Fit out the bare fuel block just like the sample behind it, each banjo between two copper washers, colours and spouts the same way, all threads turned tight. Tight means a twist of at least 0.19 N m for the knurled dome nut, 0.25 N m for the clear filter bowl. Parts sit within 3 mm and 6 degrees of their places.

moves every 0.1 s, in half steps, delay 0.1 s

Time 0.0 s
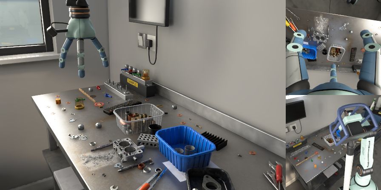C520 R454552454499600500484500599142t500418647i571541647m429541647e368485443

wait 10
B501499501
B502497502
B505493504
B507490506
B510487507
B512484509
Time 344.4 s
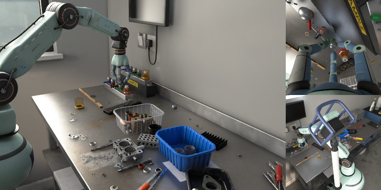C520 R471606592500600500583500445031t500476646i520512647m480512647e420516527

R500510500500466500500
R500510500500466498500
R502512500500466498500
R500512500500466500500
R500510500500468500500
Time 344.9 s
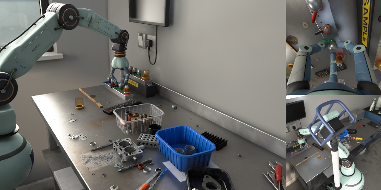C520 R471609592500600500597500475031t500476646i520512647m480512647e420517527

R500506500500480500500
R500502500500492500500
hold
hold
Rt500505500i496497500m504497500
hold
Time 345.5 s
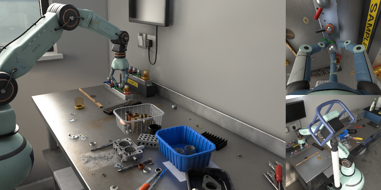C520 R471610592500600500599500487031t500476646i520512647m480512647e420517528

Ri495497500m504497500
Rt500505500i495498500m505497500
Rt500505500i495498500
Rt500501499i498499499m501499499
Rt500504497i493496496m506497496
R500502500t500508495i488493493m511494493
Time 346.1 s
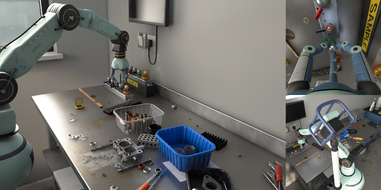C520 R471610592500600500599500487020t500482647i516509648m484509647e420517528

Rt500511495i486491492m514492492
Rm513493493
hold
hold
Rt500512494i484490490m516491491
Rt500520489i474484481m526486483
Rt500525485i469481475m531483476
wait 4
R500496500
hold
hold
R500496500500506500500
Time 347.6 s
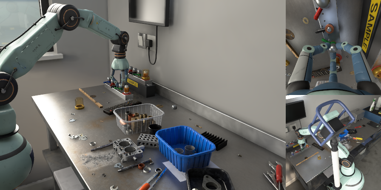C520 R471611592500600500599500487016t500483645i513508646m486508645e420518528

R500496500500512500500
R500496500500512500500
R500496500500512500500
R500496500500514500500
R500496500500514500500
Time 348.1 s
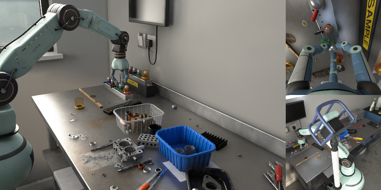C520 R471611592500600500597500477016t500483645i514507646m487509645e420518528

R500496500500514500500
R500496500500514500500
R500494500500514500500i468484475m528481477
R500494502500514500500
R500496502500514500500
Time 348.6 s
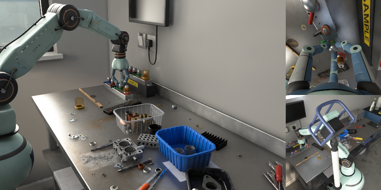C520 R471611592500600500593500464016t500483645i515505646m488510645e420518528

R500496500502514500500i467486475m527479477
R500494500502514500500
R500494502500514500500i466487475m525478478
R500494502500514500500
R500494502500514500500i465488475m525477478
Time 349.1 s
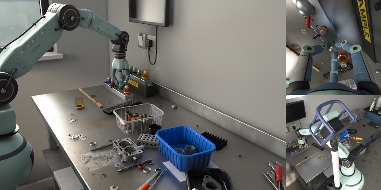C520 R471611592500600500588500452016t500483645i516504646m489511645e420517528

R500494500500510500500
R500496500500506500500i465489475m524475477
R500496500500506500500
R500494500500506500500i464490475m524474477
R500496500500506500500
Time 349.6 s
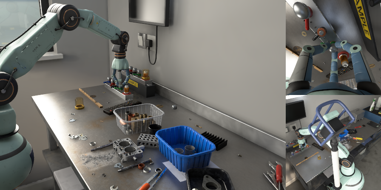C520 R471611592500600500584500446016t500483645i516504646m489511645e420518528

R500496500500506500500t501525485i464491475m523473477
R500494500500506500500
R498496498500506500500t501525485i465493476m524472476
R498496498500506500500
Rt501525485m524471475
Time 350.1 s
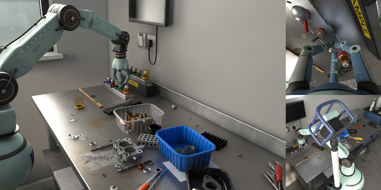C520 R471611593500600500581500442016t500483645i514503645m487511646e421518528

R496494498500504500500
R496494498500506500500t501525485i465495476m524470475
R498496498500510500500
R498494498500514500500t501525485i465496477m523469475
R496494498500510500500
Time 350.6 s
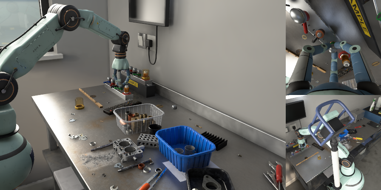C520 R471611593500600500578500437015t500484645i514503645m487511646e421518528

R496494498500506500500
R496494498500506500500t501525485i465497477m523468474
R496494498500508500500
Rt501525485i465498477m522467474
R496494498500506500500
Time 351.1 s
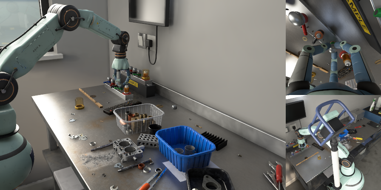C520 R471611593500600500574500433015t500484645i514504645m487511646e421518528

R496494498500506500500t501525485i465499478m522466474
R496494498500506500500
R496496498500506500500
R496496498500506500500
R496494498500506500500t501525485i465499478m523466473
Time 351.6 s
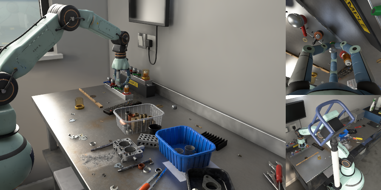C520 R471611593500600500571500430016t500483645i513505645m486510646e421518528

R496496498502506500500t501525485i469494479
R500496500502506500500t501527483i497488497m525474474
R507498495500506500500t500522487i503485500m526504487
R505498494500506500500
Rt500522487i499487496m527503486
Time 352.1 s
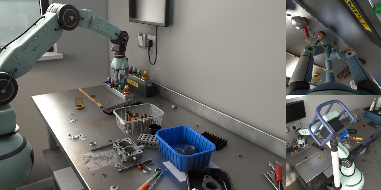C520 R470610593500600500568500427011t500488644i487504632m490488638e420517528

R507500495498502500500t500526485i495485493m530500483
Rt500527485i493485493m531499483
Rt500527484i493484492m532499482
R502500498500500500500t500528483i492484490m533498480
Rt500529481i491484488m534498478
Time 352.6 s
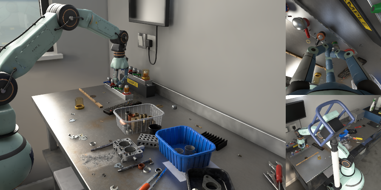C520 R470610593500600500567500425010t500490647i486503635m490488641e420518528

hold
Ri491484488
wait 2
R505496492
R505490492
R507482493i491484487
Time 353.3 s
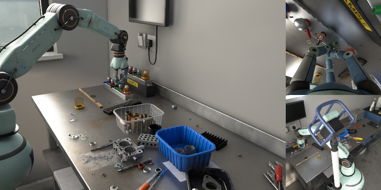C520 R469609594500600500567501425009t500492646i486503636m490488642e420517528

R505480492t500525483i491484488m533498479
R505484494t500513491i494486491m527503484
R500482500t500512491i494484490m526503484
R498484500t500513490i493483488m529502482
R498488500t500491506i519497511m503517505
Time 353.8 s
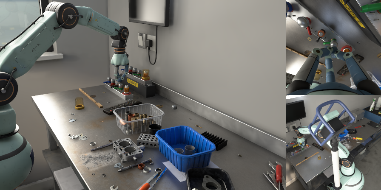C520 R470604593500600500567500425009t500505641i484505635m494485641e419516527

R500494500i520498512m502516504
hold
R500500500
Ri518498508
Rm506512501
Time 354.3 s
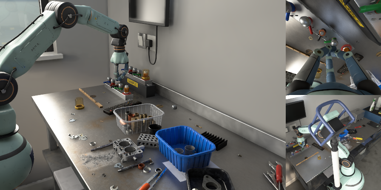C520 R470603593500600500567500425004t500501644i487505639m489489645e419515527

Rm506511501
R500502500
Rt500499500i513496505m509508499
Ri512496505m510508499
hold
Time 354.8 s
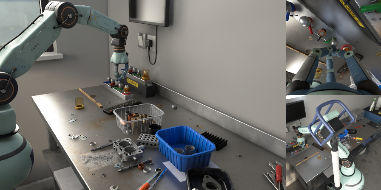C520 R470603593500600500567500425002t500499645i490506640m489491645e419515527

R500500502i511496505m510507499
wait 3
Rt500498501i511499506m507506499
Rt500490502i518503507m501510500
Rt500481502i526508507m492515501
Rt500483501i530510507m488517501
Rt500484501i522506503
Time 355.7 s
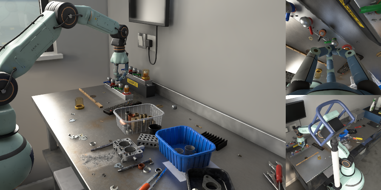C520 R470603593500600500567500425004t500492646i500508644m487496646e419516527

Ri511502500m494508500
Ri504499500m499505500
hold
hold
hold
